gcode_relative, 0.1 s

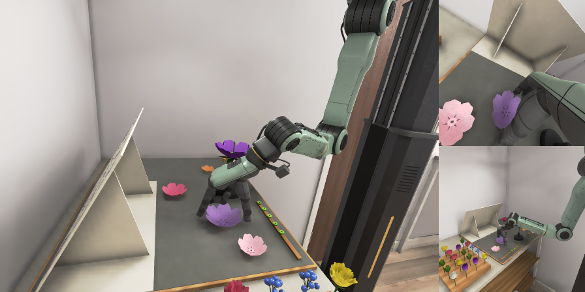R 456 340 41, -1 0 -100, 100 7 -1, 75, tips 20 -7 149, 19 120 150, 8 52 90, -13 49 80. Base. Camera 437 836 391, 9 -95 -31, -99 -13 9

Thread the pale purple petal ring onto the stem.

G91 G1 X0.0 Y0.0 Z0.0 A0.0 B0.0 C0.0 S72.0
M100 (thumb) -0.3 3.3 -0.1
M100 (index) 0.0 -2.0 0.0
